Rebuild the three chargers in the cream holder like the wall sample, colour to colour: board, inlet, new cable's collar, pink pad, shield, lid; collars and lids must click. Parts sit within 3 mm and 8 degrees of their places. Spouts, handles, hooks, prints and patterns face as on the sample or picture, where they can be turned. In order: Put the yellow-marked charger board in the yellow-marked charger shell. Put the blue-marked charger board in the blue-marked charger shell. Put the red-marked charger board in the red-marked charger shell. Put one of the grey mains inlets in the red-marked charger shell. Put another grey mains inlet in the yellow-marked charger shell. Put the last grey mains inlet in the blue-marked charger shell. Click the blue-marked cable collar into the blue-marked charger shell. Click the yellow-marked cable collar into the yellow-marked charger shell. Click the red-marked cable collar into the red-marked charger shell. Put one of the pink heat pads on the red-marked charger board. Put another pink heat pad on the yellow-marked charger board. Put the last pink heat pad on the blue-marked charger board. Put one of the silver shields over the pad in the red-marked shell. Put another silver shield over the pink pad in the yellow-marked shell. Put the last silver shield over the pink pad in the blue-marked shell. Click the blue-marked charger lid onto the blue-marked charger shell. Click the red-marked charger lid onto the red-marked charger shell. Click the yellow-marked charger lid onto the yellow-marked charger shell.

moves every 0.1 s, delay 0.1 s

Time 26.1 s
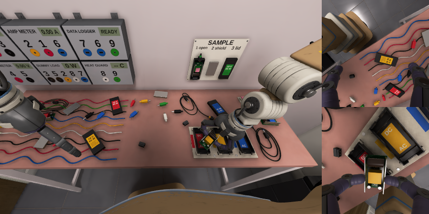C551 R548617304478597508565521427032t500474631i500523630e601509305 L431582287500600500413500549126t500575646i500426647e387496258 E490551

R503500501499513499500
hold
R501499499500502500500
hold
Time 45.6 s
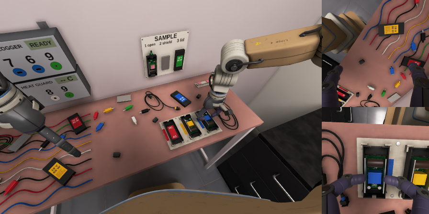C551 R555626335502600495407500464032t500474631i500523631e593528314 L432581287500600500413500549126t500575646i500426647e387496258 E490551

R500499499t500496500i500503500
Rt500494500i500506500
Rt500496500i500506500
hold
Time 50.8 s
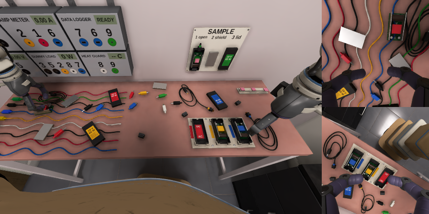C554 R569581292500600500415500448043t500470631i500529631e614496265 L378608331501600499470501595032t500528632i500479628e371522280 E509554

L465512511501504501500e505513512
L467515511501503501500e508515516
L470517510501502501500e511513518
L476517508501502501500e510515517
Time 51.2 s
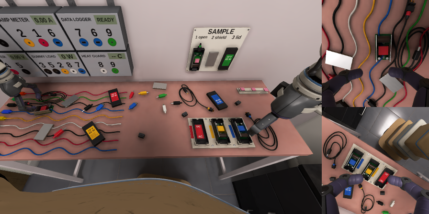C554 R569581292500600500415500448043t500470631i500529631e614496264 L363615336501600499474501597045t500531630i500470630e373527285 E509554

L484516505e509516514
L491513502e506512510
L497508500e504509506
L501503499
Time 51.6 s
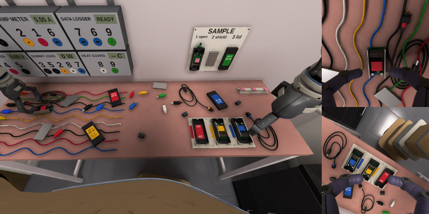C554 R569580292500600500415500448043t500470631i500529631e614496264 L356622338500600500476500597045t500531630i500470630e377533290 E509554

hold
hold
L501498499
hold
hold
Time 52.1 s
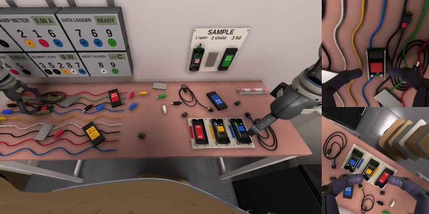C554 R569581292500600500415500448043t500470631i500529631e614496265 L356623338500600500476500597045t500531630i500470630e377535291 E509554

hold
hold
L503497498
L504497498
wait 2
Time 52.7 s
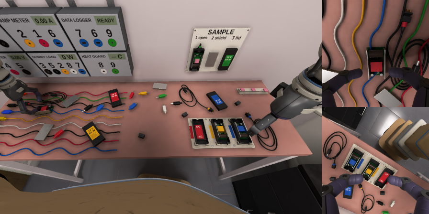C554 R569581292500600500415500448043t500470631i500529631e614496265 L356623338500600500476500597045t500531630i500470630e376534290 E509554

L501502500
L501507500500501500500
L501509500
L501508499
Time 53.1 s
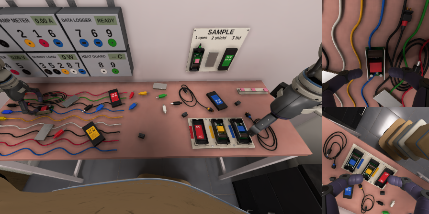C554 R569581292500600500415500448043t500470631i500529631e614496265 L356625338500600500476500597045t500531630i500470630e377536291 E509554

L501506498
L502504498
L501502498
hold
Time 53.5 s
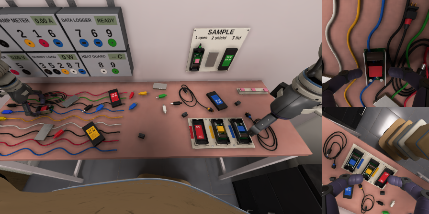C554 R569581292500600500415500448043t500470631i500529631e614496265 L356629338500600500476500597045t500531630i500470630e378538292 E509554

hold
Lt500497500i500505500
hold
Lt500494500
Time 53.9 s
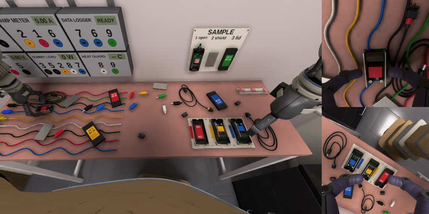C554 R569581292500600500415500448043t500470631i500529631e614496265 L356629338500600500476500597042t500530630i500471630e378538292 E509554

Lt500494500i500505500
Li500505500
Lt500502500i500501500
Lt500500499i500504498
Lt500499499i500505498
Lt500496499i500505498
